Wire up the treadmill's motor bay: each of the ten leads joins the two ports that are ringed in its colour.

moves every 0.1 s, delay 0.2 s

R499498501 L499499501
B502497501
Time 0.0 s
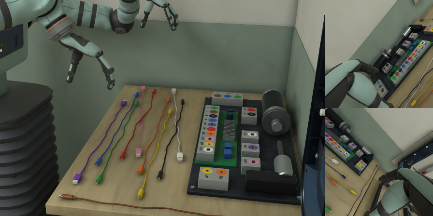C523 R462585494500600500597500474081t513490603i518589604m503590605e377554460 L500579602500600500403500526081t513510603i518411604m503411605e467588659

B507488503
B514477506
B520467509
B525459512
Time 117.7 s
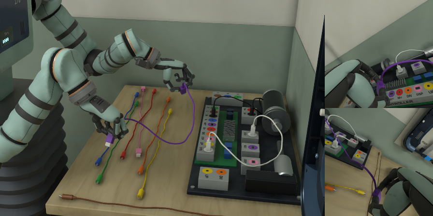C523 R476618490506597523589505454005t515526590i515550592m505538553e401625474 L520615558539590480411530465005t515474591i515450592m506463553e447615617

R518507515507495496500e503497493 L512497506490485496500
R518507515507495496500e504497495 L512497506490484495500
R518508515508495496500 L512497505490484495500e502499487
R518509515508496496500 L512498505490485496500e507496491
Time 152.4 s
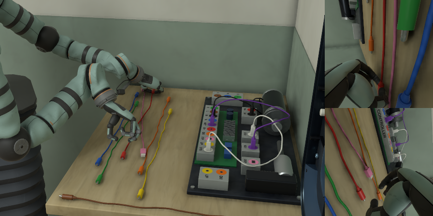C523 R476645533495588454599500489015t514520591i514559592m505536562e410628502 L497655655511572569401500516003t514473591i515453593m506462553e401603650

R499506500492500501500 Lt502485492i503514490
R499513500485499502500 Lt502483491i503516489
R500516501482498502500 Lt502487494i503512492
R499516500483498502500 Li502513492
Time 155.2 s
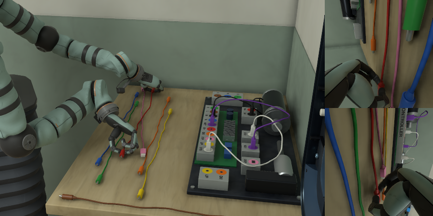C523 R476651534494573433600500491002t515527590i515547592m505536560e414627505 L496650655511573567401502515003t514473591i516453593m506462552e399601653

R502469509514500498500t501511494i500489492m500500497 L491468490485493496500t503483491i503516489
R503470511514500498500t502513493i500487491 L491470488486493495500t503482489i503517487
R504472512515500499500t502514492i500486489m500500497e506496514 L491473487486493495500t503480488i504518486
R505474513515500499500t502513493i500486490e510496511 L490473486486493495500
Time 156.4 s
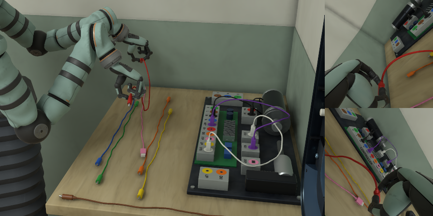C523 R482618550499600491600501491003t515527590i516547591m505538552e421624517 L486618639517597515405520478003t515473591i515453593m506462552e391608652

hold
hold
hold
hold
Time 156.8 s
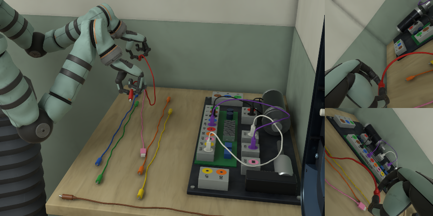C523 R482617551499600495600500491003t515527590i516547591m505538552e421623516 L485617639518598510405520474003t515473591i515453593m506462552e391608651

hold
hold
B501501497
B506503487
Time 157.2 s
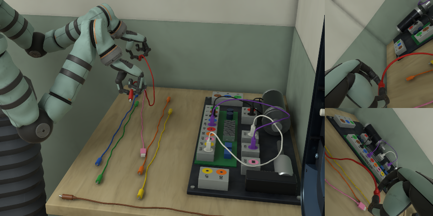C523 R482617551499600495600500491003t515527590i516547591m505538552e421623516 L485617639518598510405520475003t515473591i515453593m506462552e391608651

B512506472
L502500501 B518509458
B523511447
B528512438
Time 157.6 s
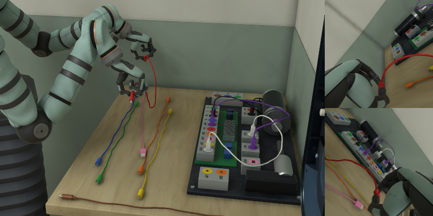C523 R484617545499600495599500484003t515527590i516547591m505538552e422623516 L495616633519598509404521482003t515473591i515453593m506462552e402608653

R500499500 B531514431
B532514428
B532514428
B530514431
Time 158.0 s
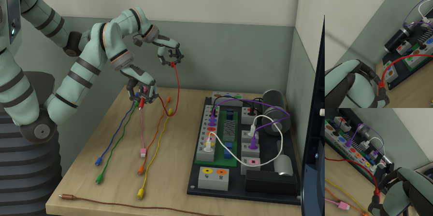C523 R492617532498600495593500464003t515527590i516547591m505538552e424623516 L520617616520598505402520502003t515473591i515453593m506462552e433608654

B527513438
B523510447
B519508458
B513506471
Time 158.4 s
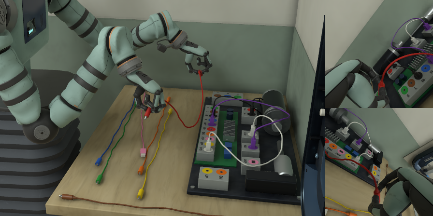C523 R495617519497600496585500447003t515527590i516547591m505538552e425623516 L538617595521598501404520520003t515473591i515453593m506462552e460608649

B506503486
hold
hold
hold
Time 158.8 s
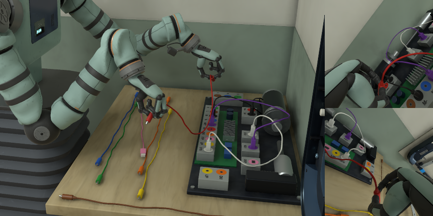C523 R496617514497600496582500442003t515527590i516547591m505538552e425623515 L543617588521598500406520526003t515473591i515453593m506462552e468608647

hold
hold
hold
hold
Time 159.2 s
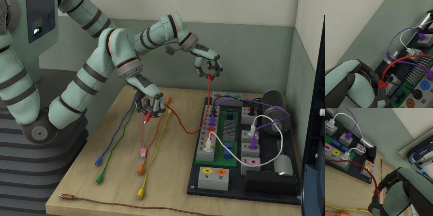C523 R495617514497600496582500442003t515527590i516547591m505538552e425623515 L543617588521598500405520526003t515473591i515453593m506462552e468608647

hold
hold
hold
hold
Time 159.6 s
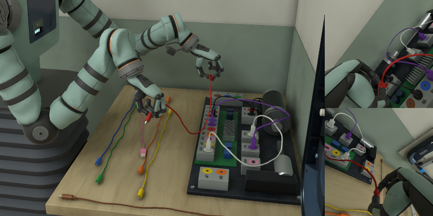C523 R495617514497600496582500442003t515527590i516547591m505538552e425623515 L542617588521598500406520526003t515473591i515453593m506462552e468608647

hold
R502496502506495498500e502499490 L499495499503502498500
R505494505512491496500e503499485 L499492498505505496500
R510495509515490496500e505497482 L500492496506506495500
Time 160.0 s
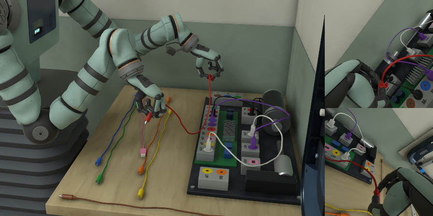C523 R496616515498600499583501445003t515527590i516547591m505538552e426623514 L543616588522598501406521527003t515473591i515453593m506462552e468608647

R515496514515489496500e509495473 L501494494506506494500
R521498519514489496500t501509496i501491494e511491463 L502495494506506494500
R525500523515489496500t501511495i501490493e513487460 L503495493506506495500
R528500527515489496500t502513494i503488492e515485468 L503496492507506495500
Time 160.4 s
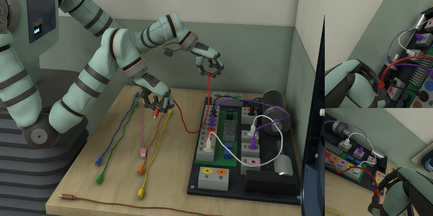C523 R503615522502598521591507460003t515527590i516547591m505538552e429621503 L544614586531595508411526538003t515473591i515453593m506462552e470606648

R530500529515489495500t502514493i502486491e515489486 L504497491506506495500
R532497530516490495500t502515492i500485489e517491501 L504497492506506495500
R533494532516489495500t502517491i503484489e520488500 L503498492506506495500
R533494533515489495500t502519489i504482488e521485497 L503499492506506495500
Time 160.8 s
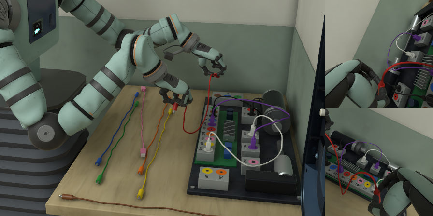C523 R516616535502591542597509477003t516527590i516547591m505538552e437616496 L546613583538591514417527548003t515473591i515453593m506462552e473604647

R532497531515490495500e520486502 L503501492506506495500
R529502528515490495500e517488503 L504501492506506495500
R527509526515489495500e514490505 L503501493506506495500
R524523522515489495500e511493506 L501503494506506495500
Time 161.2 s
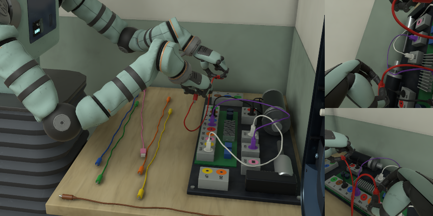C523 R530615549498579561600506495003t517527591i515547592m505538552e445609496 L549614579546587519424528558003t515473591i515453593m506462552e475601647

R519536519514491495500e510493504 L501504495506506494500
R514545514509495497500e508494505 L500505496506506494500
R509546508e508494507 L499504497505506495500
R503529504e505496505 L499502499503504497500
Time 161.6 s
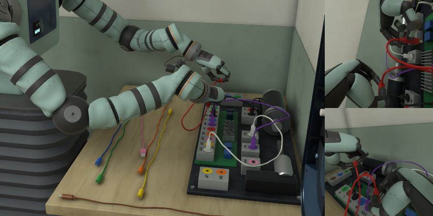C523 R539629558492566574600501509003t517527591i516546592m505538552e450606498 L550616577555580522432528567003t515473591i515453593m506462552e475600647

R500509501e502498502
Rt500518489i504485489
Rt499514492i503488492 Lt502480487
Rt498510495i502492495
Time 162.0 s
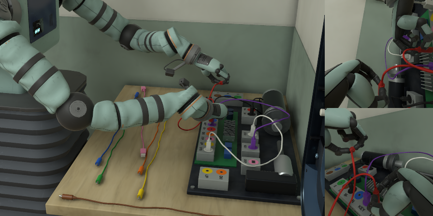C523 R540637559493566575600500509003t517527591i516546592m505538552e451605499 L550617577558578522435528570003t515473591i515453593m506462552e475600648

hold
R499501500501500496500
R500505500503500490500
R500507500503500489500
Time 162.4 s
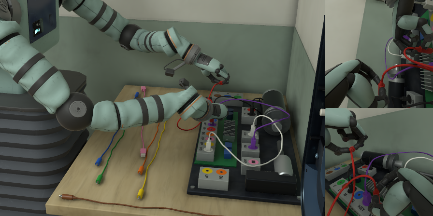C523 R541637559494566575600498509002t515527590i518547592m505538552e450606499 L550617577558578522435528570003t515473591i515453593m506462552e475600648

R499506500
R498504500
R499502500
R499501500
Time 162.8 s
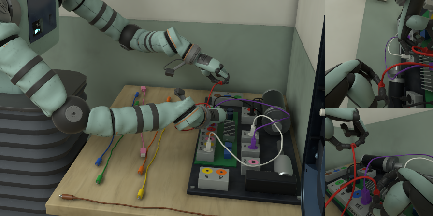C523 R541640559501564577599488509002t514527590i518547592m505538552e448608501 L550617577558578522435528570003t515473591i515453593m506462552e475600648

R499501500
hold
R499501500t503511495i500489493
R499501500t503513494i500487491
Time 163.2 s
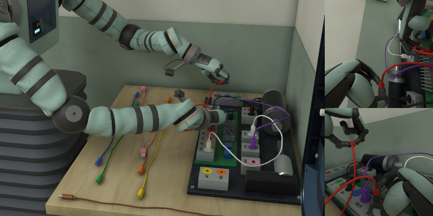C523 R541641559501564577599488509002t514527590i518547592m505538552e448608501 L550617577558578522435528570003t515473591i515453593m506462552e475600648

Rt503514493i501486490
Rt502517491i503484489
Rt502518490i503483488
Rt502519489i504482487
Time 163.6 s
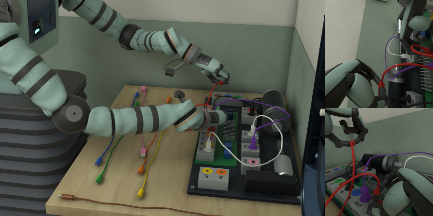C523 R541642559501564577599488509003t516527590i516547592m505538552e448608502 L550617577558578522435528570003t515473591i515453593m506462552e475600648

Rt501515493i503486491
R498498500t501510495i502490494
R499495500t501509496i502491495
R499492500498500499500
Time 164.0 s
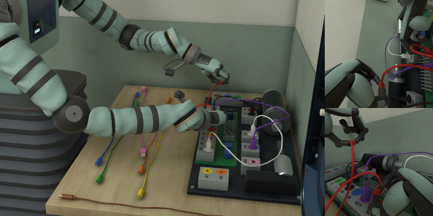C523 R541641559501564577599488509002t516527591i516547592m505538552e448609502 L550617577558578522435528570003t515473591i515453593m506462552e475600648

R499491500492501500500e505494490
R498492500486501501500e508490488
R498493500483501502500t501510495i501490493
R498493500482501502500t501512494i501488492
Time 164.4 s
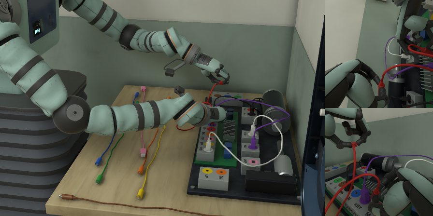C523 R541639559501573569599490509002t516527591i517547592m505538552e449607498 L550617577558578522435528570003t515473591i515453593m506462552e475600648

R498493500482501502500t501509496i502491494
R499493501483502502500i502491495
R499495501490501501500
R499497500496500500500i498491494
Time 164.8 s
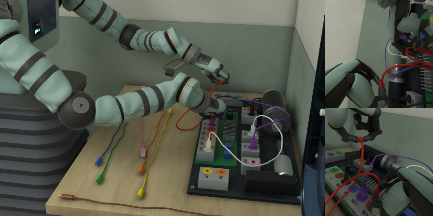C523 R541638558500588547599495509002t515527590i520547592m505538552e453603498 L550617577558578522435528570003t515473591i515453593m506462552e475600648

hold
hold
hold
hold
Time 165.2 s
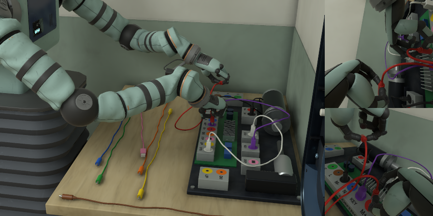C523 R541637558500590544599496509002t515527590i519547592m505538552e454602498 L550617577558578522435528570003t515473591i515453593m506462552e475600648

hold
hold
hold
R499502499501500505500
R499506498502500510500
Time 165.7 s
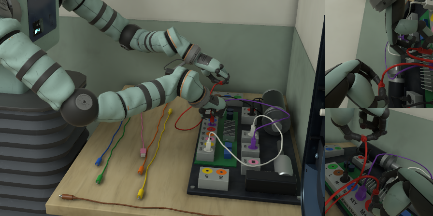C523 R541637558500590544599496509002t515527590i520547592m505538552e454602498 L550617577558578522435528570003t515473591i515453593m506462552e475600648

R500507499502500508500
R499505500t503509496i498490493
R498502500
R498501500
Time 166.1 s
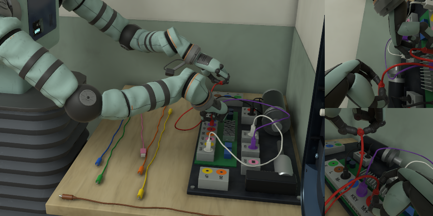C523 R541641558491588546599506509002t515527591i519547592m505538552e456600500 L550617577558578522435528570003t515473591i515453593m506462552e475600648

R499501500i500491495
R499502499
hold
Rt500511495i502490494
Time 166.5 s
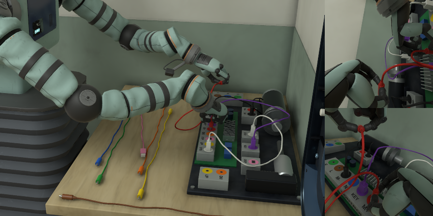C523 R541642557491588546599505509002t518527591i515547592m505538552e456601500 L550617577558578522435528570003t515473591i515453593m506462552e475600648

Rt501513494i503488493
Rt501515492i503487491
Rt501516491i503485489
Rt501518490i504483488
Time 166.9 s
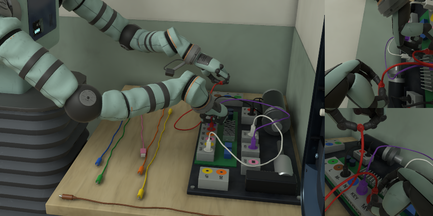C523 R541642557491588546599505509002t518528591i515547592m505538552e456601500 L550617577558578522435528570003t515473591i515453593m506462552e475600648

Rt501518489i504483487
Rt501521486i505480484m500500501
R498501499503500497500t502527480i507476477
R497504498506500494500t502528479i507475476
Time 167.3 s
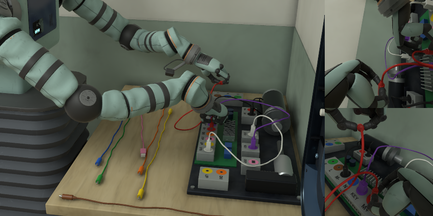C523 R541642557491588546599505509002t518528591i515547592m505538552e456601500 L550617577558578522435528570003t515473591i515453593m506462552e475600648

R497504498505500495500t502529478i507474475
R498505499
Rt502528478
Ri508473474
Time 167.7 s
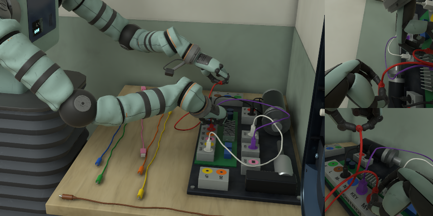C523 R541643557496586552600498510001t518529591i515548593m505538553e453603499 L550617577558578522435528570003t515473591i515453593m506462552e475600648

R498504501
hold
hold
hold
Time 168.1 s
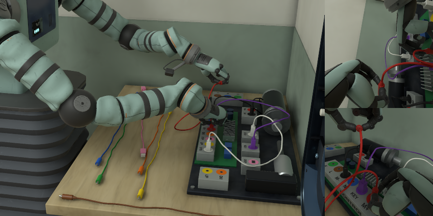C523 R541643557496585552600498509001t518529591i515548592m505538553e453603499 L550617577558578522435528570003t515473591i515453593m506462552e475600648

R499501500500500500500t500516491i504483489
R499499500t500499500i500499500
R498498500501500500500i500501500
R498497500500500500500t500498500i500502500
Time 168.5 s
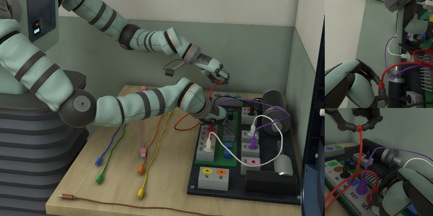C523 R541643557496585552600498509001t518529591i515547593m505538553e453603499 L550617577558578522435528570003t515473591i515453593m506462552e475600648

R498494502496500500500t500497500i500503500
R498490504492500500500t500497500i499503500
R498488505490500499500t499497500i499505499m500499503
R498488505491500499500t498499500m500500505
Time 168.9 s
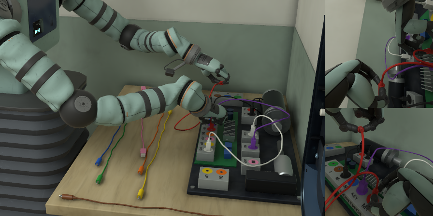C523 R540641558496588547600499509006t518526591i515551593m505538553e453603499 L550617577558578522435528570003t515473591i515453593m506462552e475600648

R498492503495500500500i500502499m500500505
Rt498500500m500500505
Rm500500504
Rm500500504
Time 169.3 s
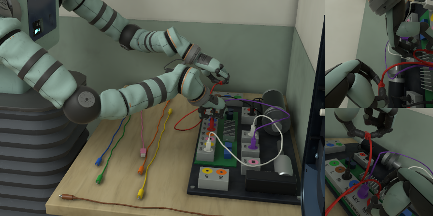C523 R540638559497592540600499510008t516525591i515554592m505537559e455601500 L550617577558578522435528570003t515473591i515453593m506462552e475600648

Rt499501500m500500502
hold
R499499500499500500500t500505500i501495500
R499500500499501501500
hold
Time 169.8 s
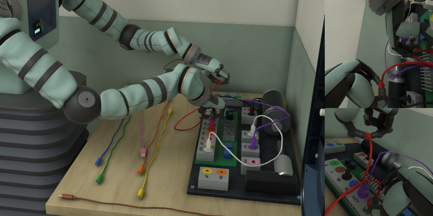C523 R540638559497592539600499510007t515525591i515554592m505537562e455601500 L550617577558578522435528570003t515473591i515453593m506462552e475600648

R500498500500500500500i500498500
Rt500499499i500498499
Rt500507495i501491495m500500499
Rt500500499i500498499m500500501
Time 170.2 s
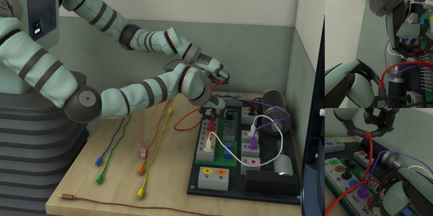C523 R540639559496592539600500509001t515530591i516549592m505537562e455601501 L550617577558578522435528570003t515473591i515453593m506462552e475600648

R498499499t500507497i501494497m500500499
Rt500508497i501493497m500500497
Rm500500497
R499499500t500507497i501494497m500500497 Lt501480487i504519486
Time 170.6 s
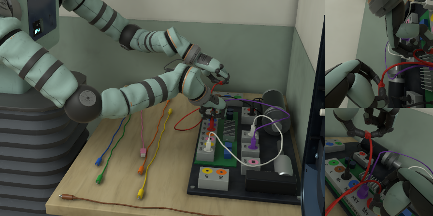C523 R540639559496592539600500509000t515531590i516546590m506537562e455601500 L550617577558578522435528570003t515473591i515453593m506462552e475600648

R499500500t500505498i501496498m500500497
R499501500t500504499i500497499
R498502500t500503499i500498499m500500497
R498503500t500502500i500498500
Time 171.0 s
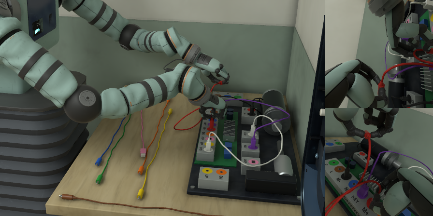C523 R540638559496592539600500509000t515531590i516546591m506537557e455601501 L550617577558578522435528570003t513472591i516453593m506462552e475600648

R498504500t500501500i500499500m500500499
R499503499m500500502
R499505499 Li504520484
R499507500m500500503
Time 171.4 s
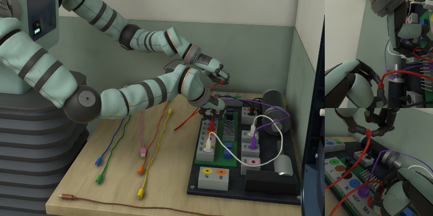C523 R540639559496592539600500509000t515533589i516545591m506537555e455601501 L550617577558578522435528570002t512472591i516453594m506462552e475600648

R499509499t499499501
R499510499m500500502
hold
hold
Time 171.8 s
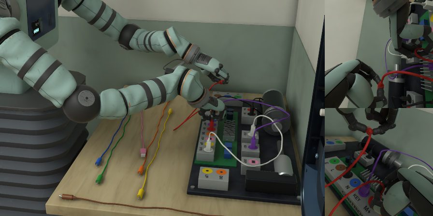C523 R540641559497592539600500509000t516533588i516545590m506537558e455602501 L550617577558578522435528570002t511472590i516453594m506462552e475600648

Rt499500501i500499501 Lt505482489
Rt499501501m500500499
Rm500500498
hold
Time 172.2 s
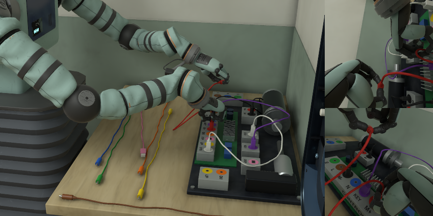C523 R540641559497592539600500509000t516532588i516545589m506537559e455602501 L550617577558578522435528570002t511472590i516453594m506462552e476600648

Rm500500498
R499504498t499500501i500500501m500500499
R499500499t499497502i499504502m500500502
R498499500t499494502i499508502m500499503
Rt499493502i498509502m500500502 Lt506482489i504520483
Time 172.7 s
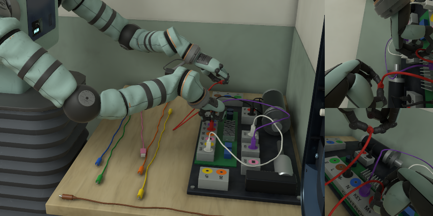C523 R540641559496592539600500509000t516532588i516545590m506537557e455602501 L550617577558578522435528570002t511472590i516453594m506462552e476600648

R499499499t499493502i499508502m499500502
Rt500497501i499506502m499500503
R499496499i500502500
R498495499i500499500m500500502
